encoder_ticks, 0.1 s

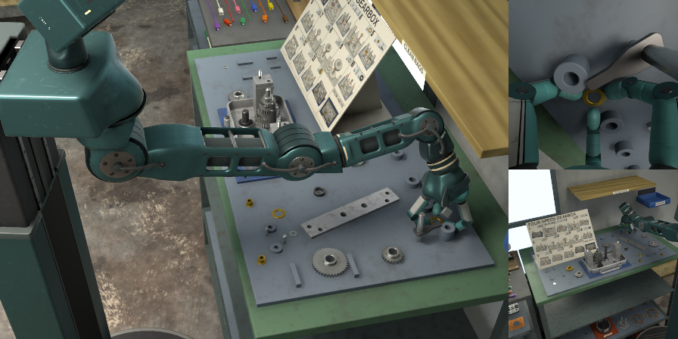R joints -16 70 31 -32 -77 -125, 708 125 869, 0 0 -100, -79 61 0, 31, tips 0 -24 136, 21 12 136, -20 12 136. Torso joints 531. Base. Camera 385 -923 1941, -5 75 -66, 100 6 -1
1862,2845,2404,1681,1170,622,31,0,-24,136,21,12,136,-20,12,136,531,0,0,2048

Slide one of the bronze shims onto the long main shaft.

1862,2848,2390,1680,1177,626,25,0,-21,136,17,10,136,-16,10,136,531,0,0,2048
